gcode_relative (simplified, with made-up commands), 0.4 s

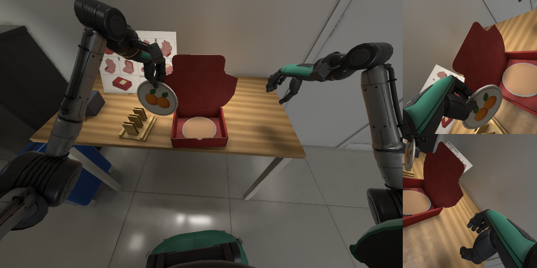R 545 -331 955, 16 7 -99, 92 35 17, 47, tips 15 16 124, 21 78 125, 4 77 125, -12 78 121, -28 80 109. L 600 85 985, 12 15 -98, -82 57 -2, 0, tips 20 -42 122, 22 -57 125, 4 -52 125, -12 -48 120, -27 -53 109. Base. Camera 158 -11 1245, 63 -9 -77, -12 -99 2

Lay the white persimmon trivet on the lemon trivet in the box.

T1 G91 G1 X0.0 Y0.0 Z0.0 A0.0 B0.0 C0.0 S46.8
T2 G91 G1 X-52.1 Y7.3 Z1.0 A-10.5 B-7.3 C-6.3 S0.0
T2 M100 (thumb) -1.1 0.4 -0.1
